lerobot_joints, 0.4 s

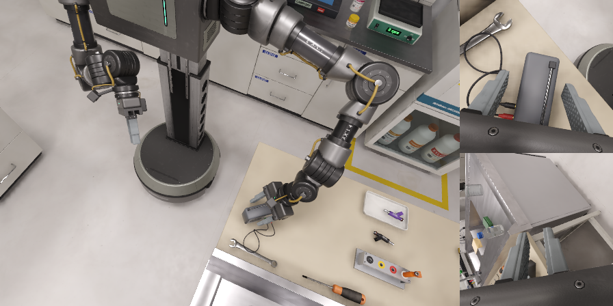R joints 19 -6 -52 126 -29 -98 -58, 403 105 224, 60 43 -67, -37 -60 -71, 19. L joints 80 84 -123 95 -25 15 -130, 399 527 63, 31 -40 -87, -79 -61 0, 68. Torso joints 867. Camera 704 425 907, -49 -7 -87, -37 92 13
{"right_j1.pos": 18.7, "right_j2.pos": -6.3, "right_j3.pos": -51.6, "right_j4.pos": 126.2, "right_j5.pos": -29.1, "right_j6.pos": -98.3, "right_j7.pos": -58.5, "right_grip.pos": 18, "left_j1.pos": 79.8, "left_j2.pos": 83.5, "left_j3.pos": -122.6, "left_j4.pos": 95.2, "left_j5.pos": -24.8, "left_j6.pos": 15.3, "left_j7.pos": -130.3, "left_grip.pos": 62, "t1.pos": 867.5}

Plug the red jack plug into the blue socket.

{"right_j1.pos": 18.7, "right_j2.pos": -6.4, "right_j3.pos": -51.6, "right_j4.pos": 126.1, "right_j5.pos": -29.0, "right_j6.pos": -98.3, "right_j7.pos": -58.6, "right_grip.pos": 18, "left_j1.pos": 87.4, "left_j2.pos": 91.8, "left_j3.pos": -114.9, "left_j4.pos": 99.6, "left_j5.pos": -41.4, "left_j6.pos": 17.1, "left_j7.pos": -133.5, "left_grip.pos": 62, "t1.pos": 867.3}
